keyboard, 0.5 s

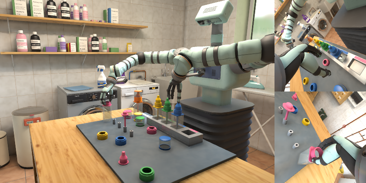R -177 295 1151, 0 100 1, -57 1 -82, 33, tips 13 16 105, 18 62 105, 3 62 106. L 174 210 892, 1 100 0, 28 0 -96, 59, tips 12 -4 105, 18 -75 106, 3 -76 105. Base. Camera 1284, 0 19 98, 100 0 0

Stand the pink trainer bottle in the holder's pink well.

R> s2 e36 x15 L> a40 f34 s83 q21 z5
